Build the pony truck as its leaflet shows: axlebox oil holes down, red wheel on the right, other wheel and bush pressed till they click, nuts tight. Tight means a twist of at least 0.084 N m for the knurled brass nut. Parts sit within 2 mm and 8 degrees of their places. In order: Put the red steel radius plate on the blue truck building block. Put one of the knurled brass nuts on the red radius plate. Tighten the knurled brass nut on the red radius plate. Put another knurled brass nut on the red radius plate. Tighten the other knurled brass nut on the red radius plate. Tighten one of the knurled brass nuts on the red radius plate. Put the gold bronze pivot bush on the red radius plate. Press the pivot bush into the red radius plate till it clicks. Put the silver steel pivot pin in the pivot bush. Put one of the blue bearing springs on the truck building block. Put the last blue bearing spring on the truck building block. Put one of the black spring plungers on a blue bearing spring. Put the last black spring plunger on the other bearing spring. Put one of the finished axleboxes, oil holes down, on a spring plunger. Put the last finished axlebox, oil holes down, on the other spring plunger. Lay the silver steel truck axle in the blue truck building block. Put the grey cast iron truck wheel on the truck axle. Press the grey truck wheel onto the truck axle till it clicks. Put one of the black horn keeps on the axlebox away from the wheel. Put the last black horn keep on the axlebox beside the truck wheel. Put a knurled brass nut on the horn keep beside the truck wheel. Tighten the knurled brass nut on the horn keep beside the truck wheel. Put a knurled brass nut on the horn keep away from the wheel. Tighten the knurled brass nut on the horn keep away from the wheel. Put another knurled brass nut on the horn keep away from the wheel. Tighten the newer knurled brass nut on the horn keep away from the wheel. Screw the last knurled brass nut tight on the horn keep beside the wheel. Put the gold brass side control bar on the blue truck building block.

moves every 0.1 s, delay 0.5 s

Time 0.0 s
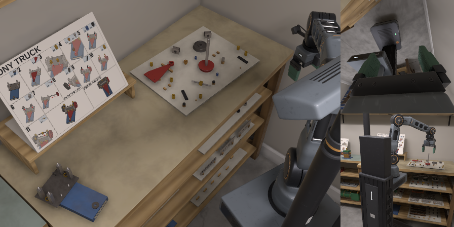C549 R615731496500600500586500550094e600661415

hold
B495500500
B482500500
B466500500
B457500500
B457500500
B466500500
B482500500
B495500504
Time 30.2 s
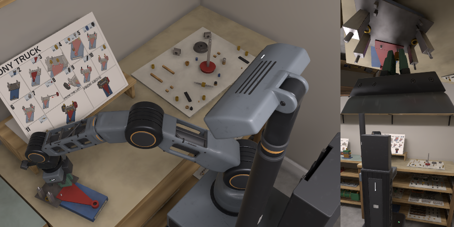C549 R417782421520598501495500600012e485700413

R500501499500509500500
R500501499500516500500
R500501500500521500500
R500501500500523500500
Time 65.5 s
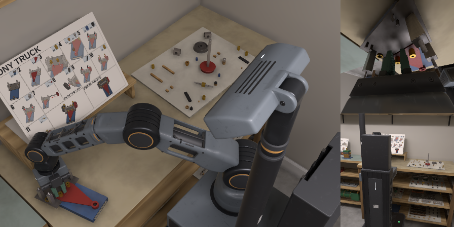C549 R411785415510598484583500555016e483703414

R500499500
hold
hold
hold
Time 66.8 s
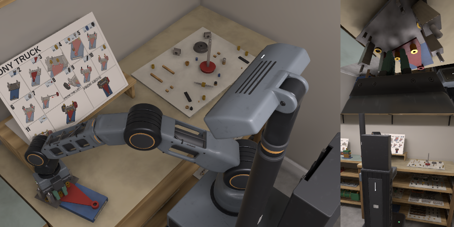C549 R412785412512598485576500565016e484701413

hold
hold
hold
R500500500500504500500
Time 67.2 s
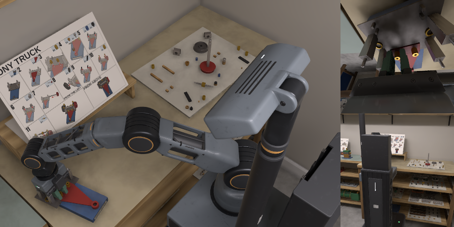C549 R412784411516598490552500586016e483703411

R500500500500509500500
R500500500500516500500
R500500500500521500500
R500500500500524500500
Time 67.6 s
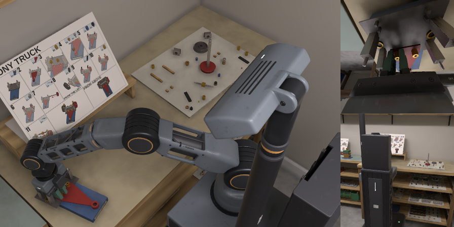C549 R412784411517598491547500588012e482704411

R500500500500524500500
R500500500500519500500
R500500500500513500500
hold
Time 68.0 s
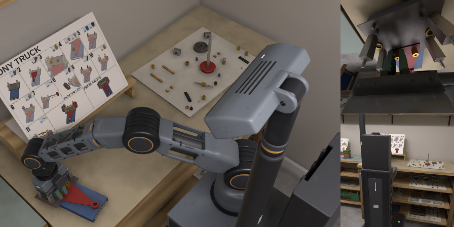C549 R412784411516598489557500582012e483703412

R500500500500502500500
hold
hold
R500500500500501500510
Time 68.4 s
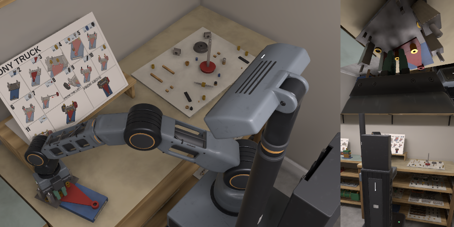C549 R412785411511598485580500560012e484701413

R500500500500500500505
R500500500500500500500
hold
hold
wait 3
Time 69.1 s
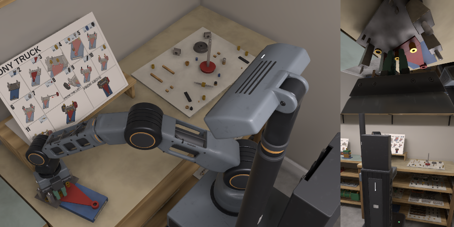C549 R412785411510598484583500555012e484701413

R498499499
R497499496
R502499491
R507498486
R509497490
R507499499
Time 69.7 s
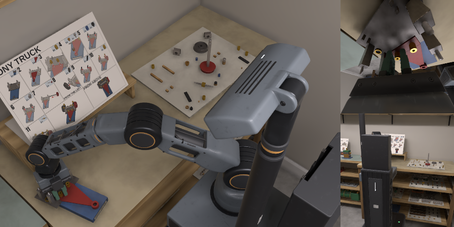C549 R412785411510598484583500555016e484701413

R496503516
R486506526
R485505519
R491502503
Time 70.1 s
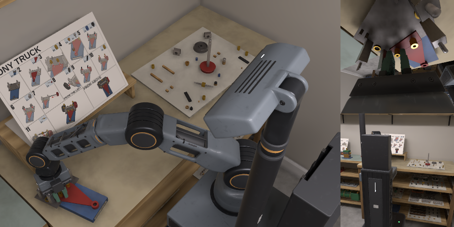C549 R414784408510598484583500555016e485699412

R504497485
R514494475
R515494480
R510498496
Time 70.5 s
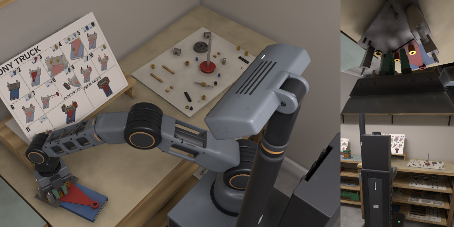C549 R411785414510598484583500555017e484701414

R497504516
R486506525
R487505520
R494502506
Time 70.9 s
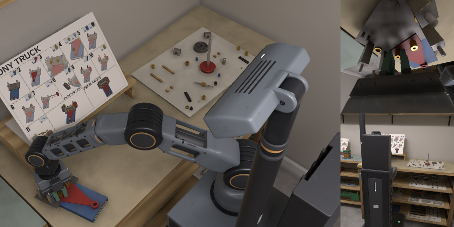C549 R414784409510598484583500555016e484700412

R502498493
R506497488
R505498492
R502499497
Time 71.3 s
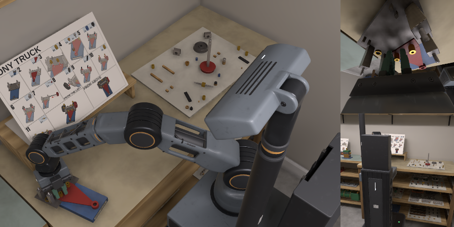C549 R411785414510598483583501555017e484701414

hold
hold
hold
R500500500500496500500
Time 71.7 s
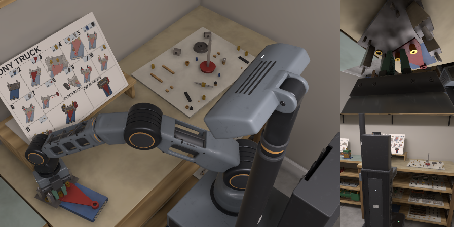C549 R412784412510598484583500555016e484701413

R500500500500491500500
R500500500500484500500
R500501500501479500500
R500501500501477500500
R500500500500477500500
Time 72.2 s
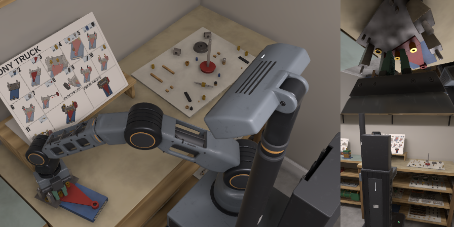C549 R412784411510598484583500555016e484701413

R500500501499481500500
R500500501500488500484
R501500500500494499500
hold
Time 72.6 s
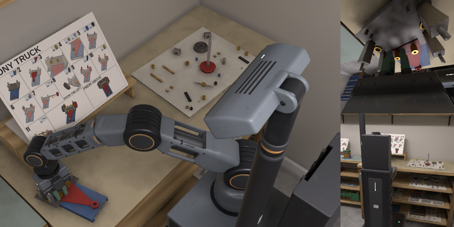C549 R412785411514598487570500571016e483702412

hold
hold
hold
R500500500500501500500
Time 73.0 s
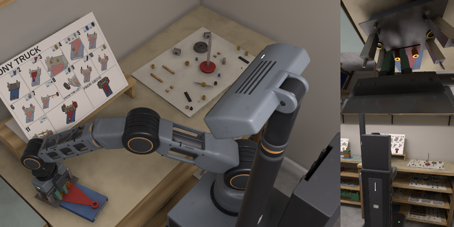C549 R412785412516598491548500587016e482704411

R500500500500504500500
R500500500500509501500
R500500500500516501500
R500500500500521500500
R499500500500524500500
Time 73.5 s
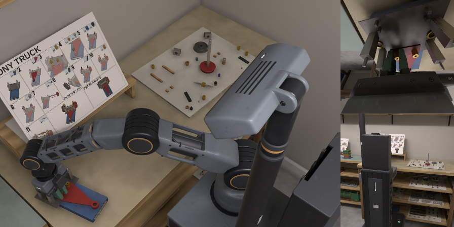C549 R412785411517598491547500588012e482704411

R500500500500524500500
R500500500500519500500
R500500500500513500500
hold
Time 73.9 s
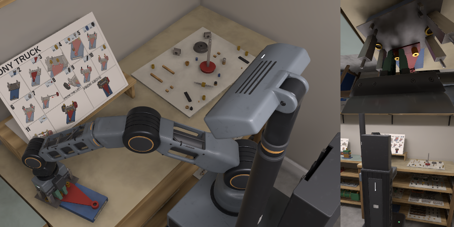C549 R412785411515598488561500580012e483703412

hold
hold
R500500500500501500510
R500500500500501500505
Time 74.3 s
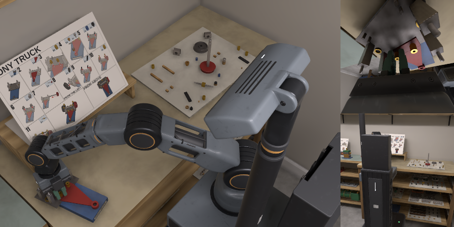C549 R412785412511598485581500558012e484701413

hold
hold
hold
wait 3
R500496500
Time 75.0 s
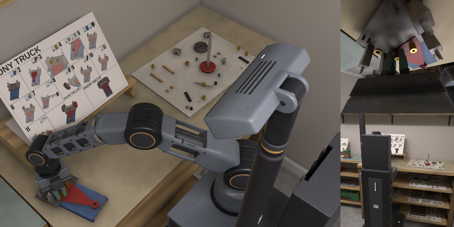C549 R412785412510598484584500555012e484701413

R500490500
R500480500500499500500
R500473500500498500500
R501473501500494501500
R502477503500489503500
